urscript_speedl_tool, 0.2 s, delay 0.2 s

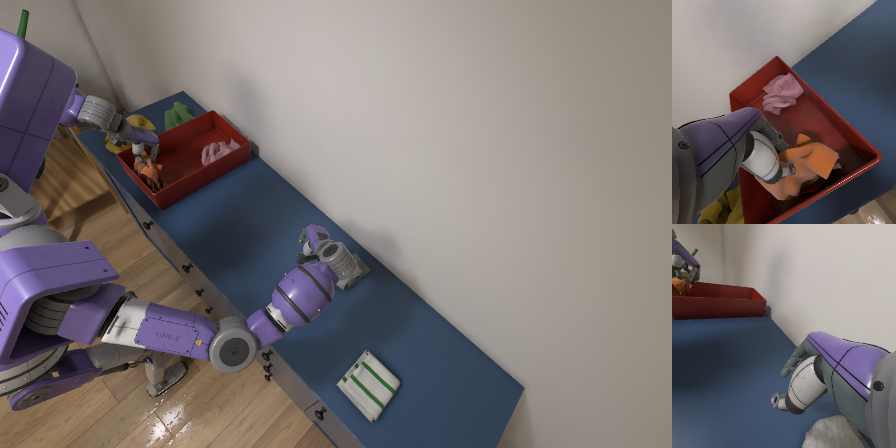R 38 862 460, -34 94 7, -1 -8 100, 16, tips 15 25 124, 15 69 125, 6 44 74, -10 40 66. L -470 885 746, -13 98 -14, -68 -20 -71, 1, tips 16 -34 125, 25 -48 125, 6 -50 126, -10 -43 55. Base. Camera 1000, 14 83 53, 99 -16 0

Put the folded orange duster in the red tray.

speedl(in_tool([0.000, 0.000, 0.000, 0.00, 0.00, 0.00]), a=5) # right
rq_move(212) # right
set_thumb([0.000, 0.000, 0.000]) # right
set_index([0.000, 0.000, 0.000]) # right
set_middle([0.000, 0.000, 0.000]) # right
set_ring([0.000, 0.000, 0.000]) # right
speedl(in_tool([0.005, -0.048, 0.003, -0.04, 0.00, 0.00]), a=5) # left
rq_move(255) # left
set_thumb([0.000, 0.000, 0.000]) # left
set_index([0.000, 0.000, 0.000]) # left
set_middle([0.000, 0.000, 0.000]) # left
set_ring([0.000, 0.000, 0.000]) # left
set_base([0.000, 0.000, 0.00])
